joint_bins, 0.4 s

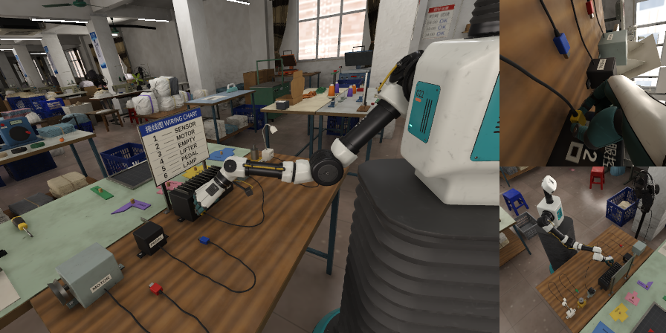R joints 36 -3 62 25 -53 -87, 680 -156 45, 57 -22 -79, 38 92 1, 6, tips 17 32 124, 16 60 125, 6 45 63, -10 43 56, -22 42 51. Torso joints 386. Base. Camera 331 511 563, 19 -88 -43, -98 -17 -9

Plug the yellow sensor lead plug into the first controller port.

134 130 118 130 132 127 0 128 129 128 128 127 127 128 128 128 128 128 128 128 128 128 128 128 128 128
